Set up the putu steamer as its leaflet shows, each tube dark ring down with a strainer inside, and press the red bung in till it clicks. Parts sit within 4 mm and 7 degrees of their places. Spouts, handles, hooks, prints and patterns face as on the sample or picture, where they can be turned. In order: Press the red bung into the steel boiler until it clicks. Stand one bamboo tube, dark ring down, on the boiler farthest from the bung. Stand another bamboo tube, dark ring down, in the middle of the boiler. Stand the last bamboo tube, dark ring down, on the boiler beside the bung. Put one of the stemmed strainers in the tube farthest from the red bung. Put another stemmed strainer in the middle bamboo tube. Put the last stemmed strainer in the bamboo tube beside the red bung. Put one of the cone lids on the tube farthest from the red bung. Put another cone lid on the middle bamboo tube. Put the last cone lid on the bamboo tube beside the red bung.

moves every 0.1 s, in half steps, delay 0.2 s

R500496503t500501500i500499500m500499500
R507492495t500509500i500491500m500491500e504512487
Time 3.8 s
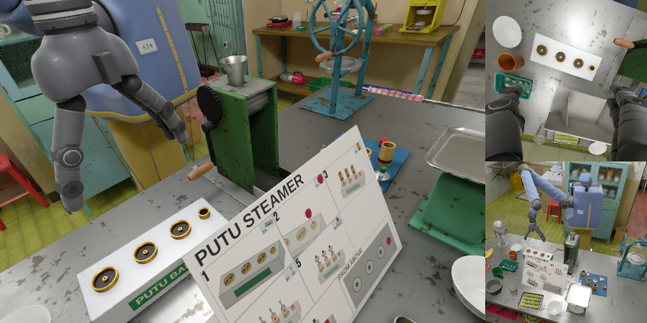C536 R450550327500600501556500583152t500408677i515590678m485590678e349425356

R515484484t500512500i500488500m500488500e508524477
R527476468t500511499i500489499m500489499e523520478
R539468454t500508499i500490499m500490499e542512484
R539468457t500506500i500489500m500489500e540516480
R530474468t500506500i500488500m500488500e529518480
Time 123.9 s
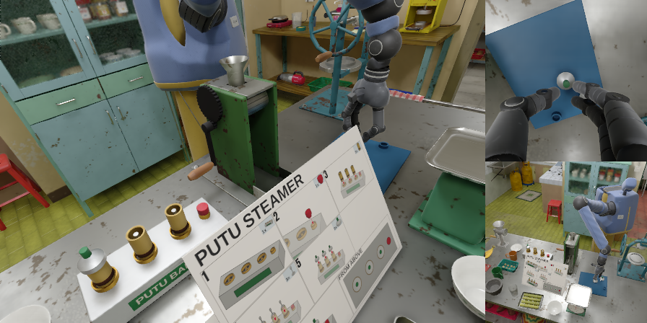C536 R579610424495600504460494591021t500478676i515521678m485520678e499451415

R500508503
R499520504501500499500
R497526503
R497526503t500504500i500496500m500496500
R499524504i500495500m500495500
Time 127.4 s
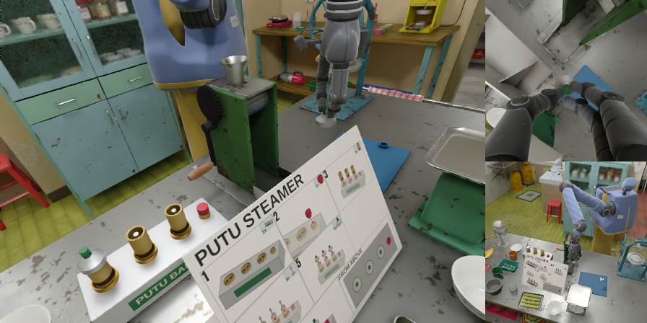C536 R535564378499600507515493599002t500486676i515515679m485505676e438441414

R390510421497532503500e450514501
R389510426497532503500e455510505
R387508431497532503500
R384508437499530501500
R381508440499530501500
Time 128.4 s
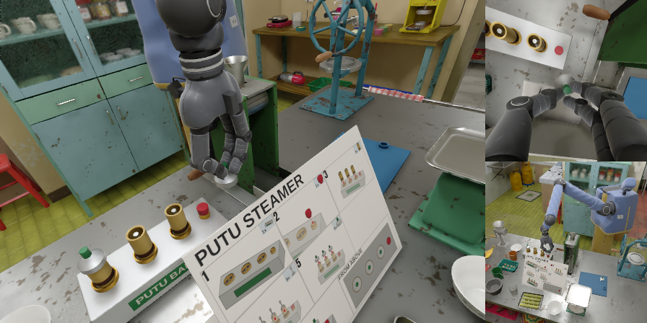C536 R476570342502600506563494577002t500486676i515515679m485505676e406446420

R375510462499514501500
R378512461499508501500
R391518465499504501500
R407524471
R444528484
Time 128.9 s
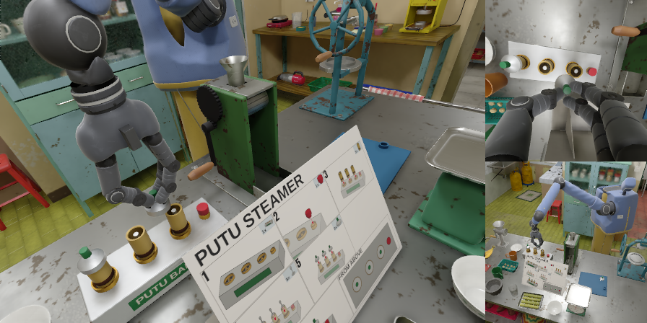C536 R444575331503600506572493569002t500486676i515515679m485505676e398448423

R474528493
R493516499
hold
R502496504
hold
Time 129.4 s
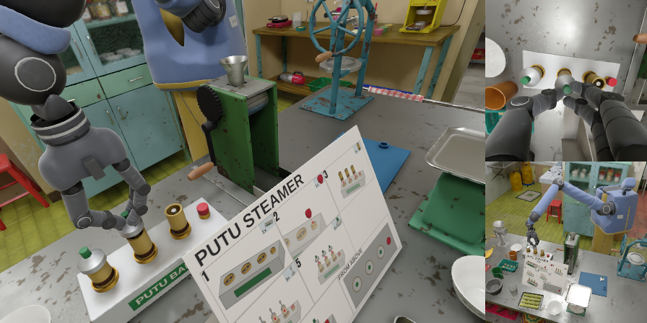C536 R436581327503600506572494569002t500486676i515515679m485505676e396451422

hold
hold
hold
R503496503t500506498i500490496
hold
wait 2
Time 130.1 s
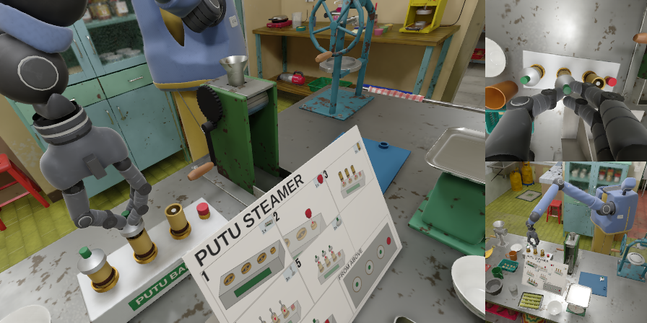C536 R436580328503600506572494569002t500486676i515514678m485505676e396451422

R500500503501500501500
R497504503504500501500
R497508503506500500500
R499510501506500500500
R499510501504500501500
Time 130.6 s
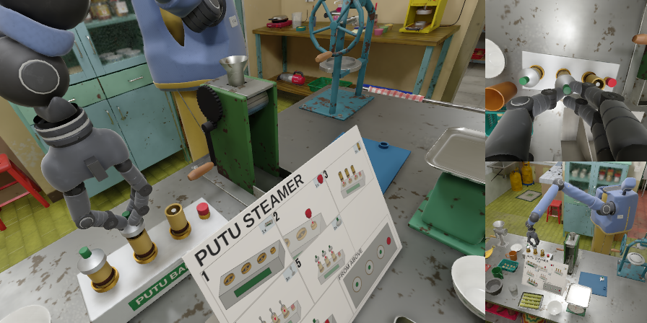C536 R436582328502600508572493569002t500486676i515514678m485505676e398451421

R500508503
R499506504
R499506504
R500508503
R501510501
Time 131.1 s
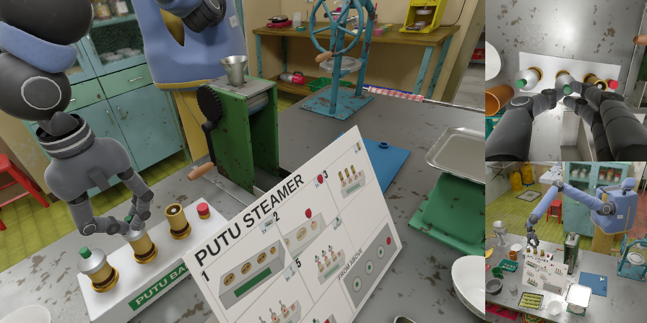C536 R436585328502599510572492569002t500486676i515514678m485505676e399453419

R501508501
R500506503
R500504503
R500504503
R500496503
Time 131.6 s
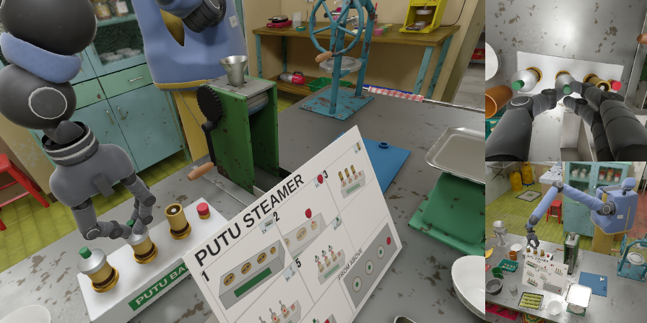C536 R436588328502599510572492569002t500486676i515514678m485505676e399455418

hold
hold
hold
hold
hold
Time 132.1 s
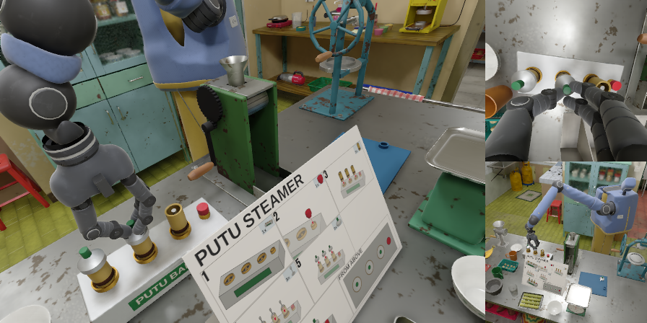C536 R436587328502599510572492569002t500486676i515514678m485505676e399455418

Rt500505498i500492497
Rt500502499i500497499
Rt500499500i500501500m500501500
Rt500498500i500502500m500502500
Rt500497500i500503500m500504500
Rt500496500i500504500m500505500
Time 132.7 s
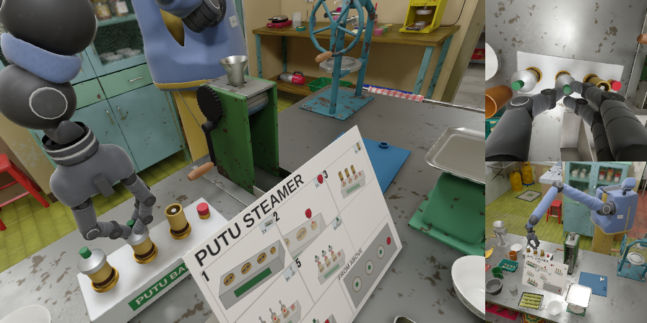C536 R436587328502599510572492569005t500484677i515516679m485506676e399455418

Ri500503500
Rt500499500i500501499m500507501
Rt500498500i500501500m500509502
R500484503t500497500i500502500m500509502
R502470504
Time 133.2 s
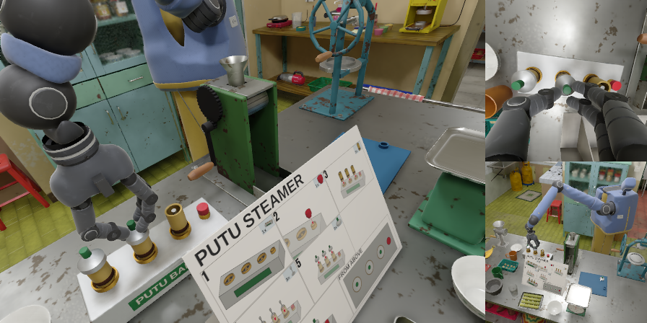C536 R436587328502599510572492569014t500480677i515519678m485514677e399455418

R522460512
R546456523m500502500
R578462536500498500500
R604472546500496500500
R615480552501490501500
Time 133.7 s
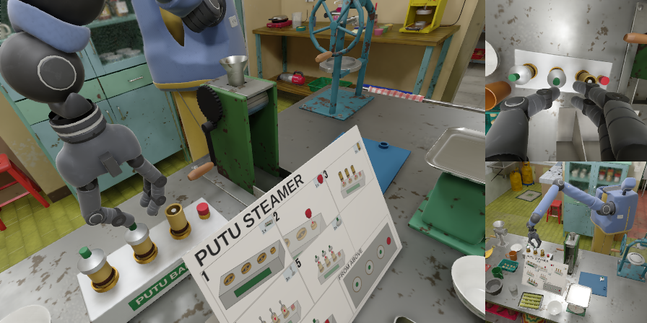C536 R445579332502599510571492570021t500477677i515521678m485520678e400449421

R620484553501484499500
R620486553501478499500
R620488556501476499500
R619488557501472499500
R616488557500470497500
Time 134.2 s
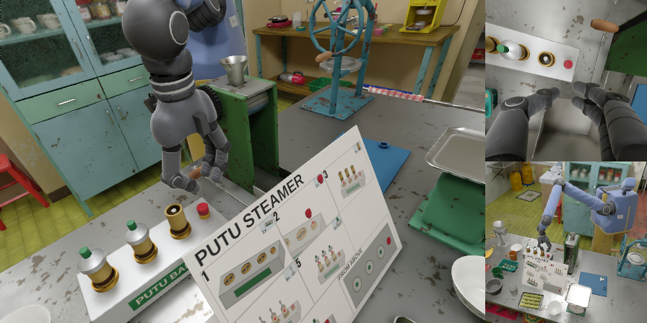C536 R477575346499599510560492580021t500478677i515521678m485521678e409447418

R614488562500468497500
R613488566500468497500
R611488569500468497500
R606488573500466497500
R604488576500464497500
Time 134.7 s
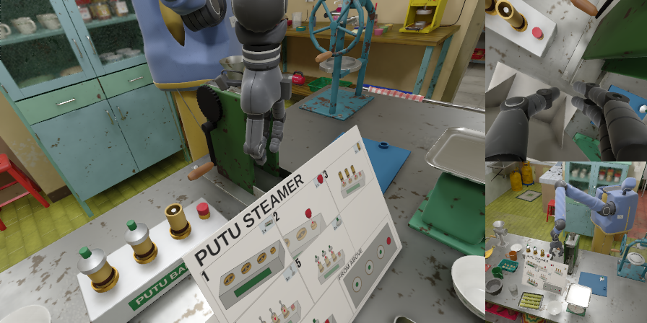C536 R507573363497600509534493594021t500478677i515521678m485521678e422447414

R603488581500462497500
R599488585500464497500
R596488588500464497500e571486497
R592486589500464497500
R590486594501464499500
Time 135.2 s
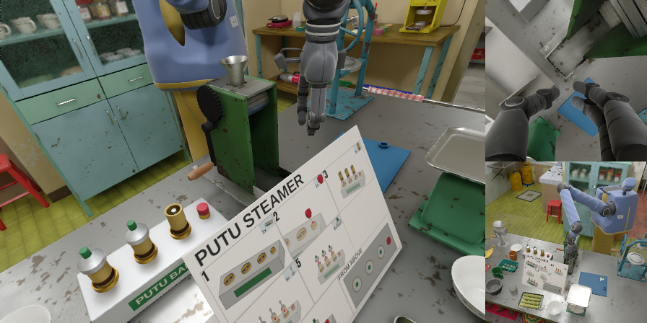C536 R534570384495600507501493600021t500478677i515521678m485521678e440444413

R588488597503466497500
R585488600501466496500
R581494601501468496500
R581500601500468497500
R579514600501470499500
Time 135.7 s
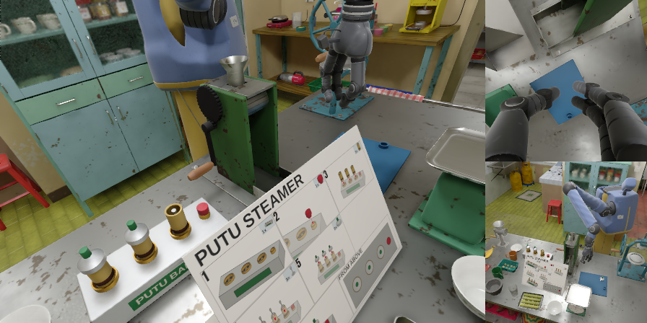C536 R557568410494600505469494595021t500478677i515521678m485521678e460437416

R578528599503474497500
R572550590503476497500
R563570579503480497500
R549592564501484496500
R536606549500490497500
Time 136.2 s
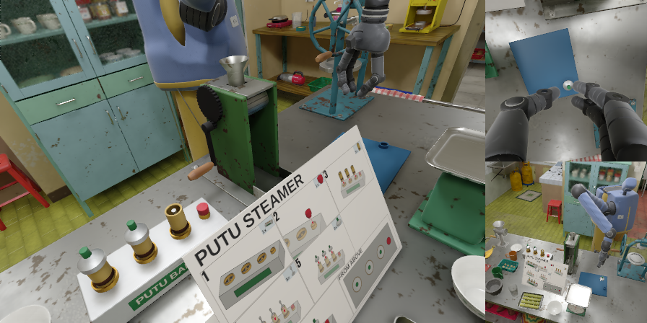C536 R577580435493600504447493585021t500478677i515521678m485521678e487436421

R521606530
R511598515
R503574506501500496500
R499548501
R497522500
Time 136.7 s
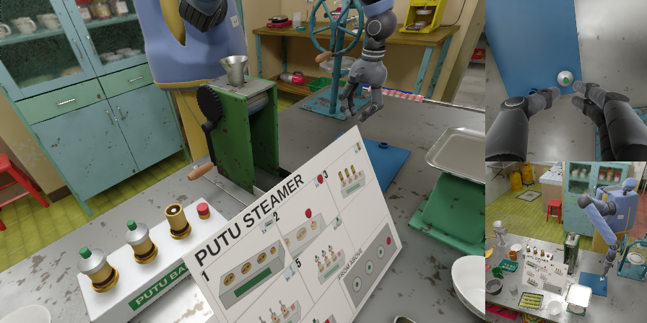C536 R583604443493600503443493582021t500478677i515521678m485521678e504446420

hold
hold
hold
hold
hold
hold
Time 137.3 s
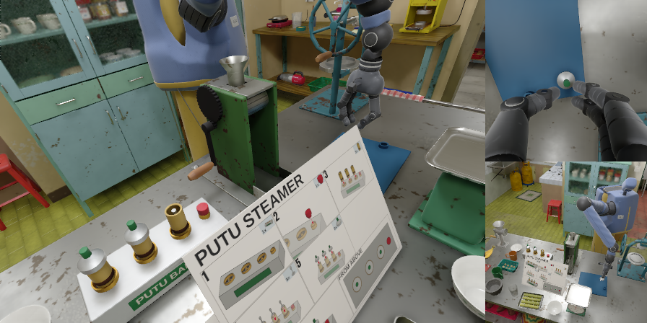C536 R583609443495600504443494582021t500478677i515521678m485521678e506450419

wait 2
R497508503
R496522504
R496530504
R497532503t500504500i500495499m500497500
R497526503t500505500i500494499m500496500
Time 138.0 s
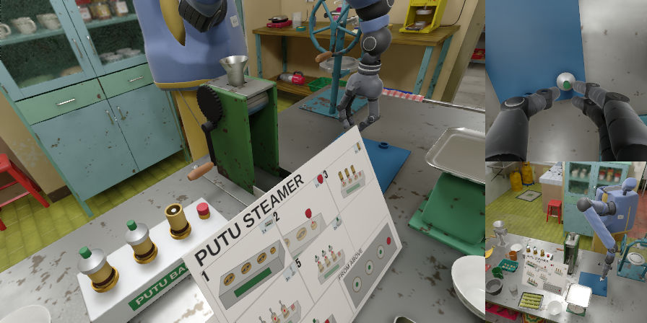C536 R583613443495600504443494582021t500478677i515521678m485521678e507452418

R497518503500500500500t500505500i500494500
R496508504t500505500i500495500m500496500
Rt500505500i500496500m500496500
Rt500499500i500499500m500496500
Rt500499500m500496501
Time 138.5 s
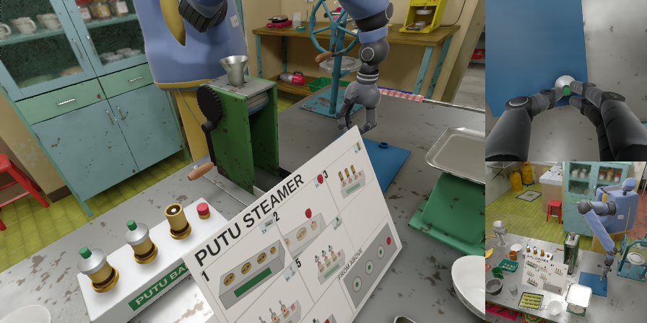C536 R582618443494600504443494582009t500484677i515515678m485516678e510455418

Rm500496500
Rm500495500
Rm500494500
Rt500504499i500497499m500499499
R499496501i500496499m500500499
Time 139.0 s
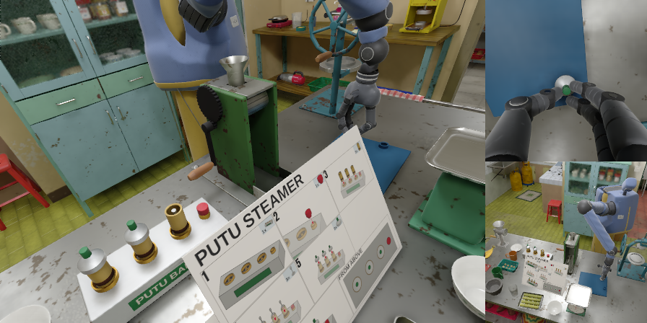C536 R582618443494600504443494582007t500483677i515515678m485509678e510455418

R499482501
R499464501t500504499i500495499m500499500
R499438501
R497414500i500495498
R491388495499504501500t500504498i500494497m500499499
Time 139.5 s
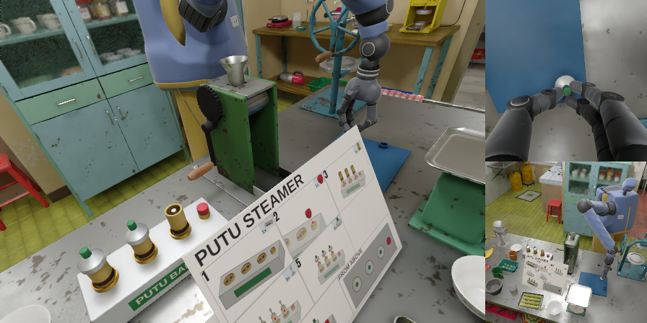C536 R582612443495600504443494582004t500485677i515515679m485508677e507452418

R484376485499508501500t500505498i500493497m500498499
R469382463500514500500t500506498
R449402440500520500500t500506498i500493498
R431442418500526503500t500507497i500492497m500498499
R419474402500528503500i500491497
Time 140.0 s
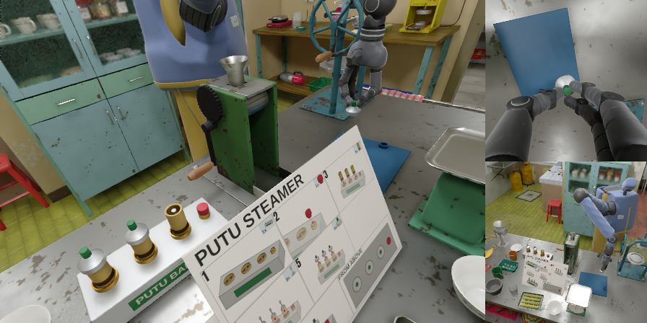C536 R578585437496600504449494586002t500485676i515514678m485506676e491440419

R413492396500530503500
R409494398499532501500m500499500
R407492401499534501500e406526479
R402492402497536503500
R402492405497536503500
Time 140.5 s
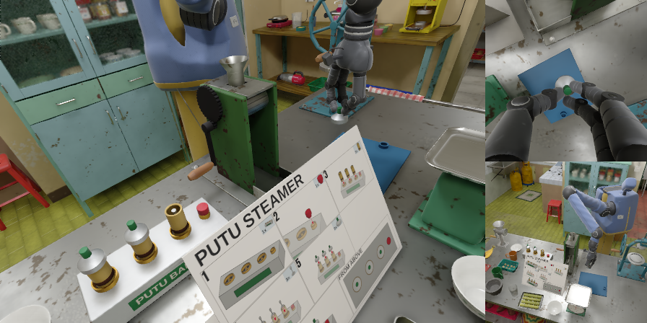C536 R554579408497600507477493597001t500486676i515515679m485505676e456445410

R404492409497536503500
R401492412497536503500
R400492414497536503500e428508507
R394492417499536501500e431502513
R390492421499536501500
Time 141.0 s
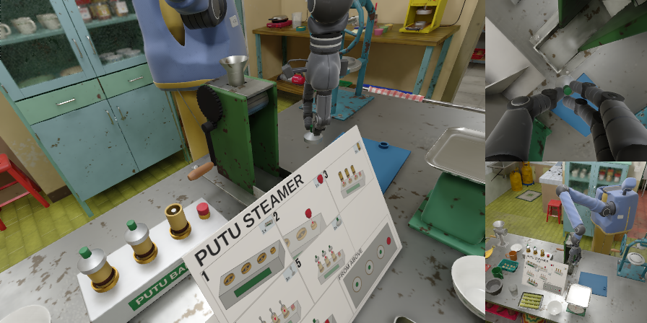C536 R530578384499600507510493599001t500486676i515515679m485504676e432450410

R385490424497536503500
R382490427497534503500
R378492434499532501500
R376492443499530501500
R375490447497528503500
